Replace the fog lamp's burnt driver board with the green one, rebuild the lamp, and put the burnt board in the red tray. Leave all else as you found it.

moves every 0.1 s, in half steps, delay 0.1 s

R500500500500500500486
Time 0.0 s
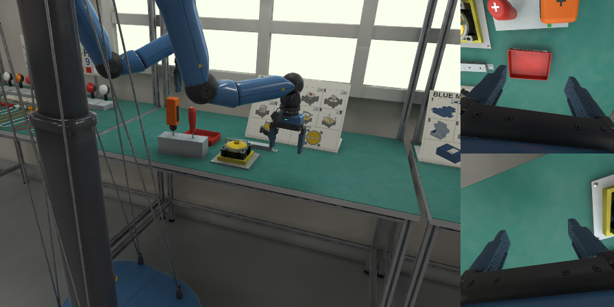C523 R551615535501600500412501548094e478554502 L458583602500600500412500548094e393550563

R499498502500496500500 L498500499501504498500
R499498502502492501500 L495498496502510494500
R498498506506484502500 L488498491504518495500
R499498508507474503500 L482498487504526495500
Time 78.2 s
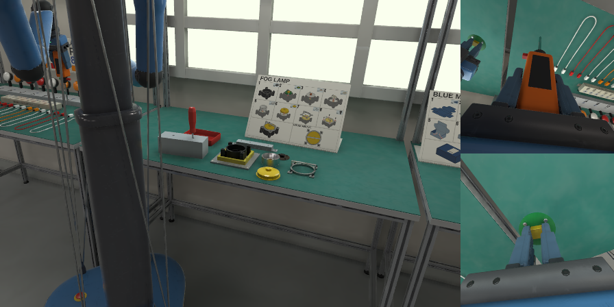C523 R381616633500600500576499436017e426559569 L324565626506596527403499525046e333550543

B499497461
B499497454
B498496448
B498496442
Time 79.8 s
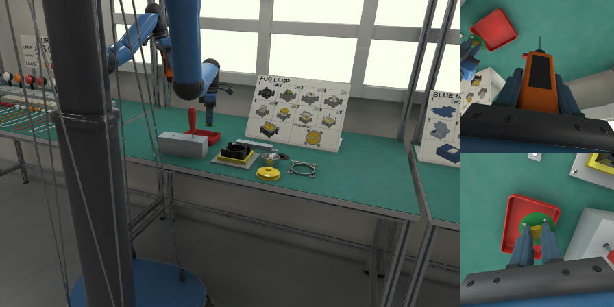C523 R482616606500600499505499400017e465559530 L438565642523596514452499588046e382550578

B498495430
B498495435
B498495440
B498496446
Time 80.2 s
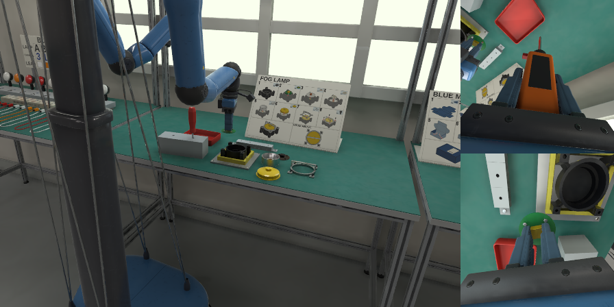C523 R502616586500600500484499401017e469559515 L466565630526596509471499596046e398550581

B499497452
B499497459
B499497467
B499498475
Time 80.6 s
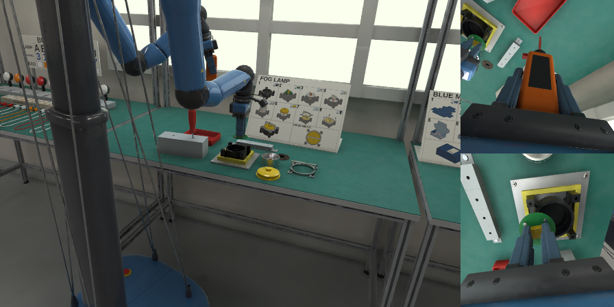C523 R513616571500600500470499405017e470559504 L484565620527596505485499599046e410550580

B500499482
B500500490
hold
hold
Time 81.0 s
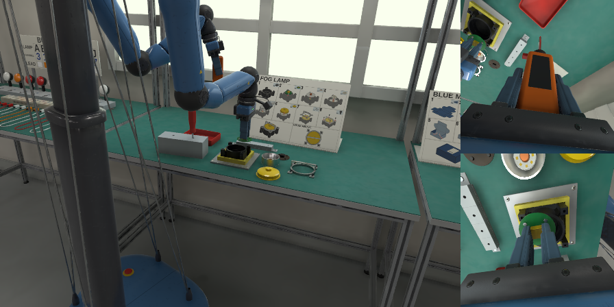C523 R516616565499600500466500406017e470559500 L489565616527596504490499599046e414550579

hold
hold
hold
R492502498
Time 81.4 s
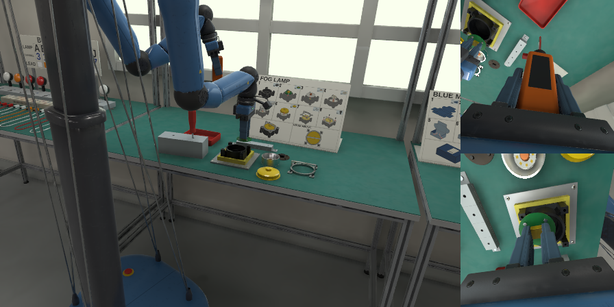C523 R515616566500600499466499406017e470559500 L489565616527596504490499599046e414550579

R484508497500502500500
R474516495500504500500
R466524495502504500500
R472532497
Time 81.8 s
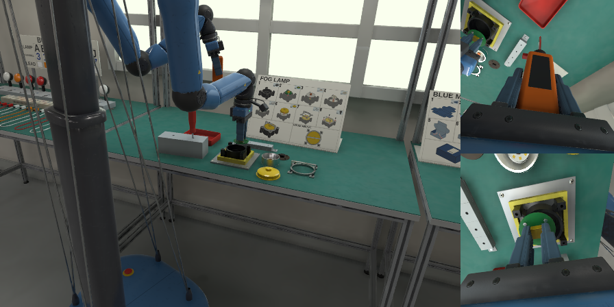C523 R512618565500600499464499407017e469559499 L489565616527596504490499599046e414550579

R482536497
R492534498
R498530500
R500520500
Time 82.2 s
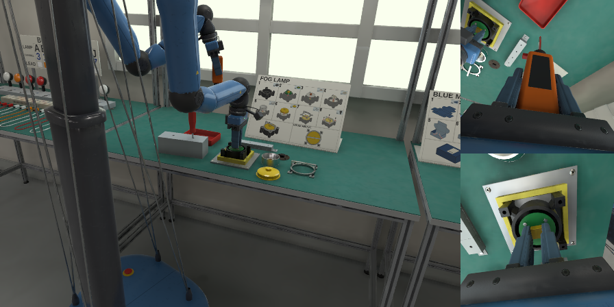C523 R508627565499600500464500407017e467559497 L489564616527596504490499599046e414550579

R500512500
hold
hold
hold
hold
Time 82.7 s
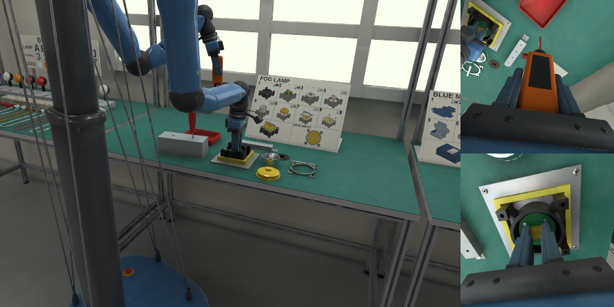C523 R508629565499600500464500407017e467559497 L489564616527596504490499599046e414550579

R498502498496500501500
R498504498489500502500
R498504500487500504500
R498504500489500504500
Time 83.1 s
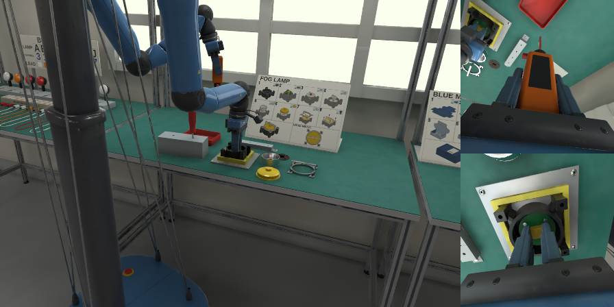C523 R508630565498600495464495407017e468559499 L489564616527596504490499599046e414550579

R500504500493500503500
R500502500
R500502500
R500502502
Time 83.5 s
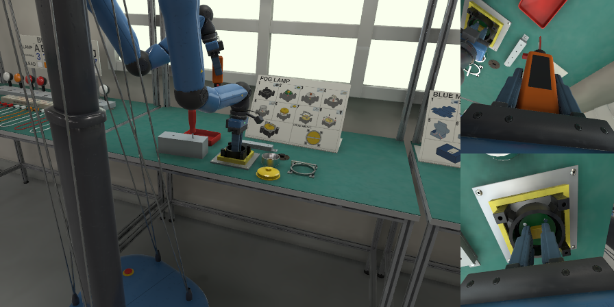C523 R508631565496600491464490407017e470559502 L489565616527596504490499599046e414550579

R500502502
R500502502502500498500
R500502500507500497500
R500502498509500498500
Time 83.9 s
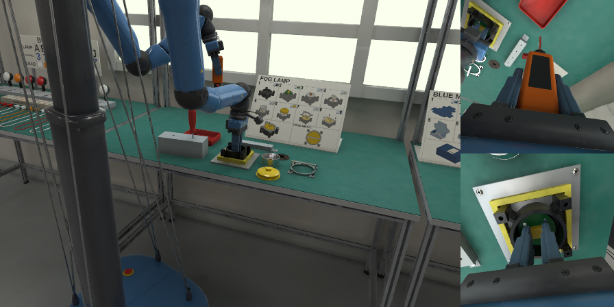C523 R508631566497600493464492407017e470559502 L489565616527596504490499599046e414550579

R498502498511500498500
R498502498511500496500
R498506498
R500510498502500498500
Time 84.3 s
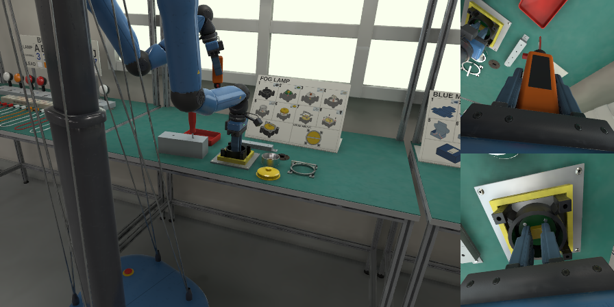C523 R508632565500600500464499407017e468559498 L489564616527596504490499599046e414550579

R500510500
R500510500
hold
hold
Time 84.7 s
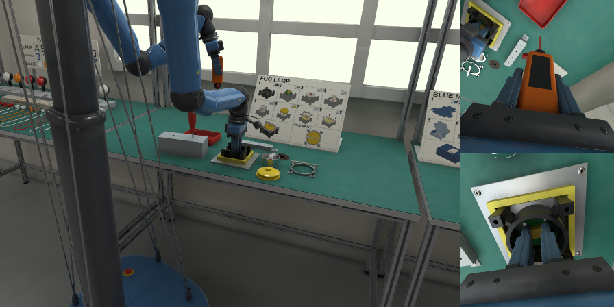C523 R508634565500600500464500407017e468559498 L489565616527596504490499599046e414550579

hold
R500500498500500500511
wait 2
R498500500
hold
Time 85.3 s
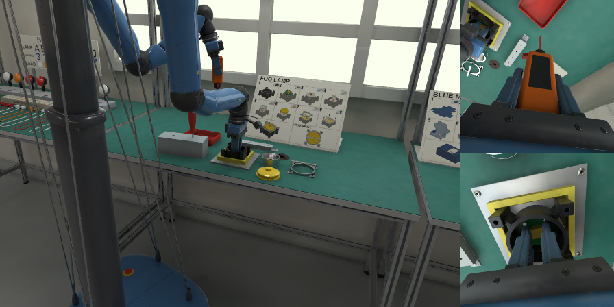C523 R508634565500600500464500407025e468559498 L489565616527596504490499599046e414550579

R500500500
hold
hold
R500488500
R500476500
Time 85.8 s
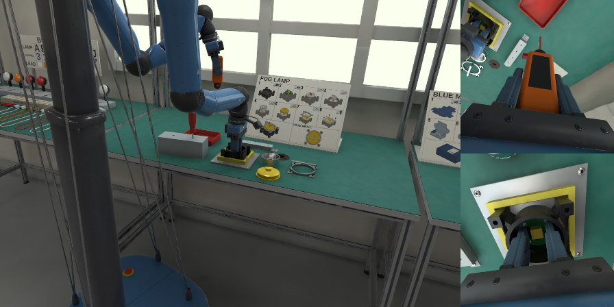C523 R508635565500600500464500407028e468559498 L489565616527596504490499599046e414550579

R498460500
R502448498500500500492
R526444493
R552448486
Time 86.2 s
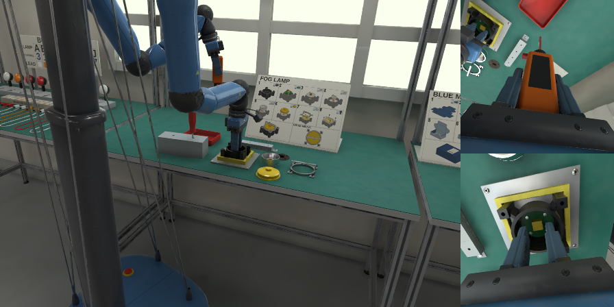C523 R508626565500600500464500407028e467559497 L489565616527596504490499599046e414550579

R575466482
R590488479
R596500478
R592508479
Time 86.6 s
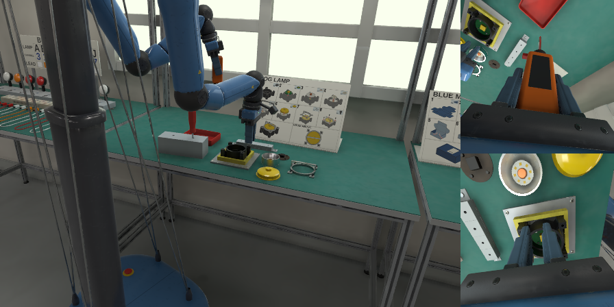C523 R523619561500600500464500407020e471559500 L488564616527596504490499599046e414550579

R573524482
R552538486
R528538493
R511532496
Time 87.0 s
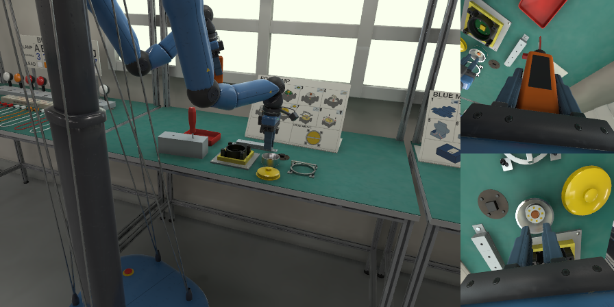C523 R538623557499600500464500407020e480557505 L489565616527596504490499599046e414550579

R502518498
hold
hold
hold
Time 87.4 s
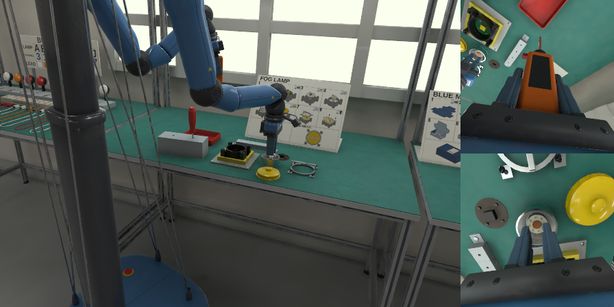C523 R541629556500600500464500407020e481557505 L489565616527596504490499599046e414550579

hold
R500508500
R500518500
R500526500
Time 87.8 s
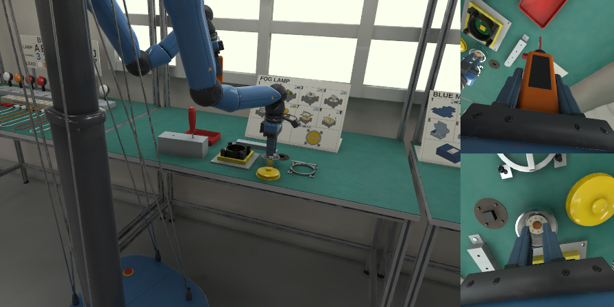C523 R541630556500600500464500407020e481557506 L489565616527596504490499599046e414550579

R500528500
R500522500
R500514500
R500506500
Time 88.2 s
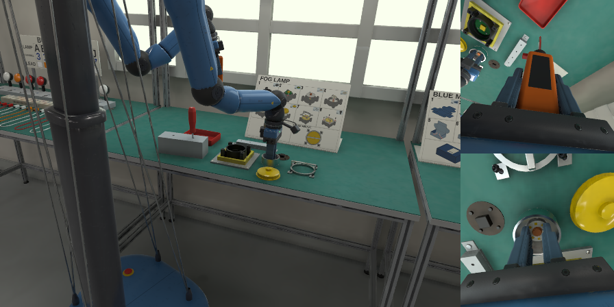C523 R541635556500600500464500407020e482556506 L489565616527596504490499599046e414550579

hold
hold
R498502498500500500490
R498502498500500500490
R498502498500500500490
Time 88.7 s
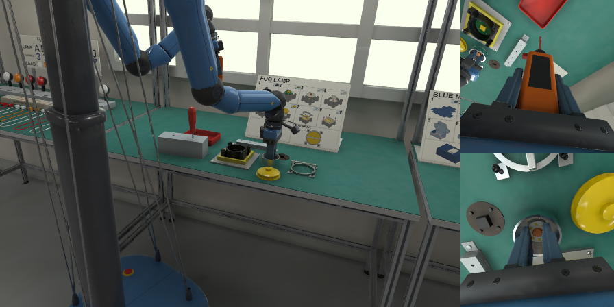C523 R541635557500600500464500407020e482556507 L488564616527596504490499599046e414550579

hold
R498502500500500502492
R498502500500500502492
R498502500500500500492
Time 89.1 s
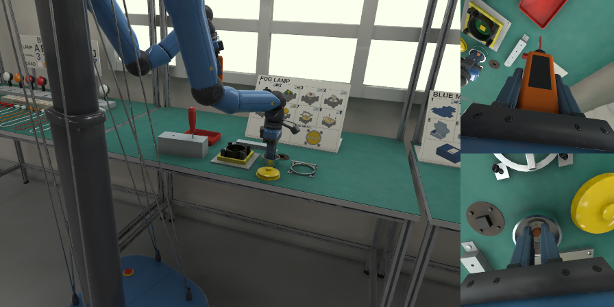C523 R541636557500600500464500407015e482556507 L488565616527596504490499599046e414550579

hold
hold
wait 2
R498498498
R498490500
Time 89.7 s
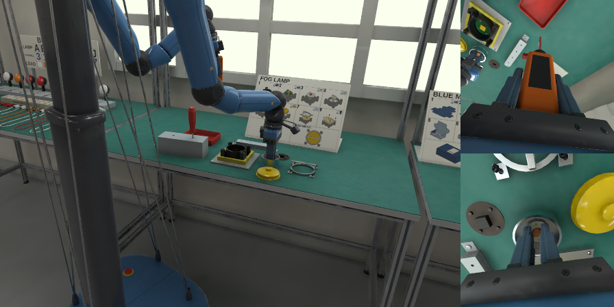C523 R541636557500600500464500407015e482556507 L489564616527596504490499599046e414550579

R498470500
R494448501
R477428504
R457422510
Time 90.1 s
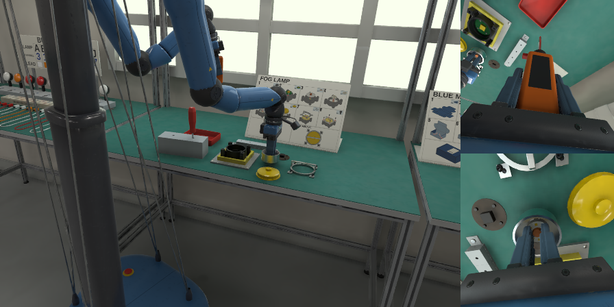C523 R541631556500600500464500407015e481557505 L489565616527596504490499599046e414550579

R432446515
R411474519
R404492522
R408500521
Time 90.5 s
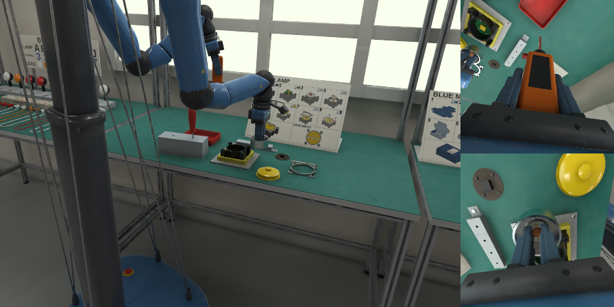C523 R527618560501600500464500407015e473559501 L489565616527596504490499599046e414550579

R423508518500500502500
R442514513
R464518507
R481518502
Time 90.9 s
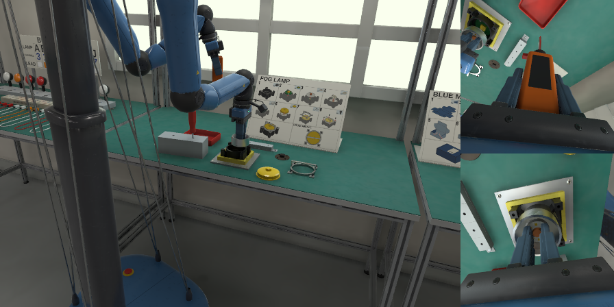C523 R510619564500600500464500407015e467559497 L489564616527596504490499599046e414550579

R491512502
hold
hold
hold
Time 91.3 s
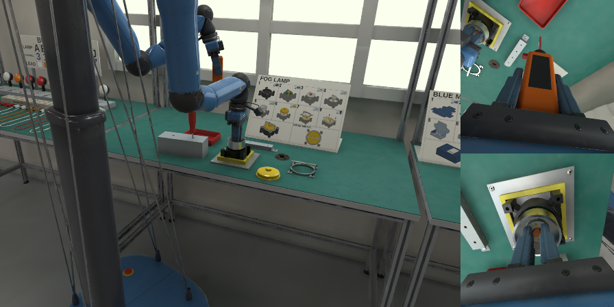C523 R508622565500600500464500407015e467559497 L489565616527596504490499599046e414550579

R500500498496500501500
R500500498491500502500
R500502500489500504500
R500504500489500504500
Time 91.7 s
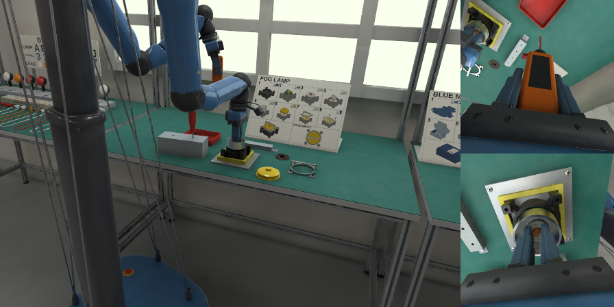C523 R508622565498600496464496407015e468559498 L489564616527596504490499599046e414550579

R500504500
R500504502
hold
R500502500
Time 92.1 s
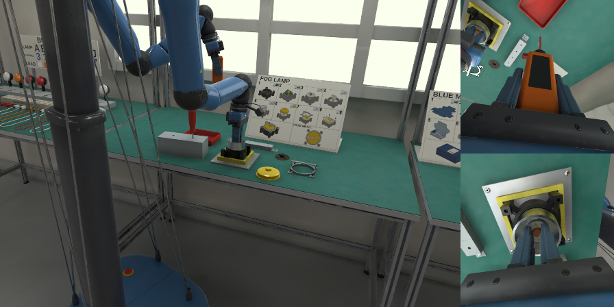C523 R508623565497600492464491407015e470559501 L489565616527596504490499599046e414550579

hold
R500502502
R500502502
R500502500504500499500
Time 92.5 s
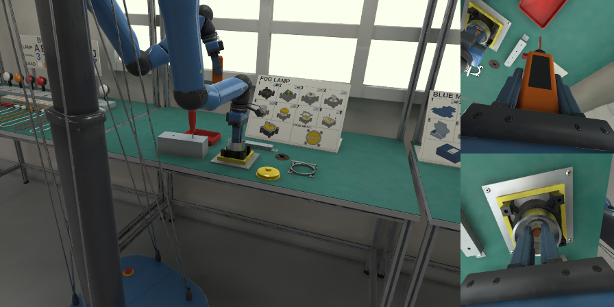C523 R508624566497600492464491407015e470559501 L489565616527596504490499599046e414550579

R498502498507500497500
R499502496507500497500
R498502498509500498500
R498504498509500498500
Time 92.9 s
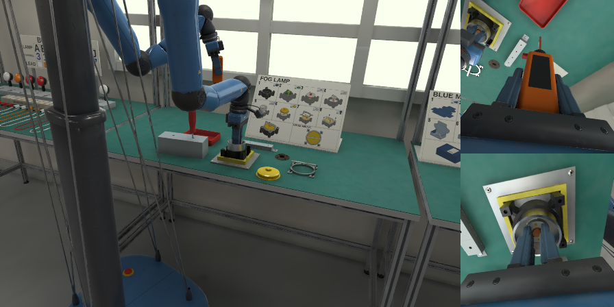C523 R508625565498600496464495407015e469559499 L489565616527596504490499599046e414550579

R500510498507500497500
R500514498
R498516498
R500514500
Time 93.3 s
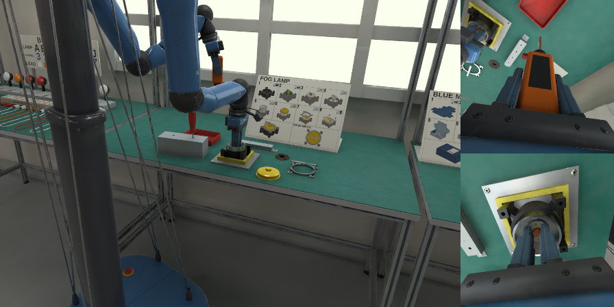C523 R508627565500600500464500407015e467559497 L489564616527596504490499599046e414550579

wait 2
R498500500
hold
R498500500500500500510
R500500500500500500504
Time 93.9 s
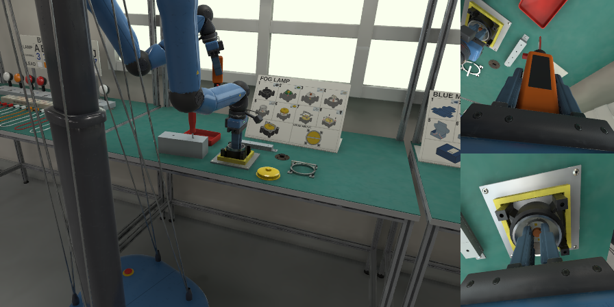C523 R508629565500600500464500407015e467559497 L489565616527596504490499599046e414550579

R500498500
hold
R500498498500500500497
hold
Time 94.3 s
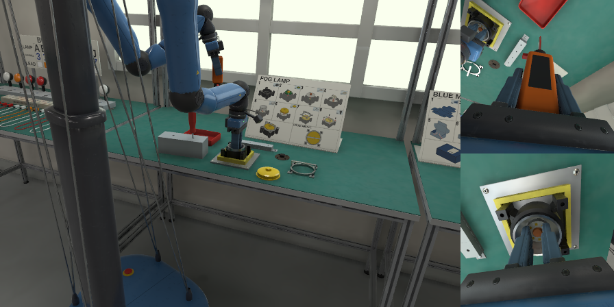C523 R508629565500600500464500407017e467559497 L489565616527596504490499599046e414550579

hold
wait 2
R498494500
R498488500
R500478500
